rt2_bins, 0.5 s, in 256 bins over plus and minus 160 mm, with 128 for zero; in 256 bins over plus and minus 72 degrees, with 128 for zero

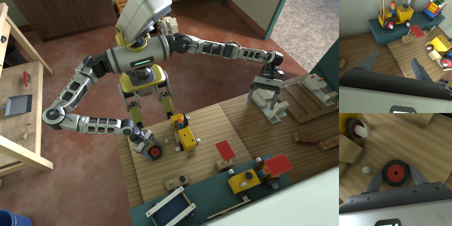R 461 -79 35, 41 39 -82, 68 -73 0, 71. L 493 436 218, 62 -48 -62, -61 -79 0, 90. Base. Camera 809 -86 918, -52 15 -84, 34 94 -5

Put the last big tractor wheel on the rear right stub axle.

0 125 126 138 132 131 124 115 128 128 128 128 128 128 47 128 128 128
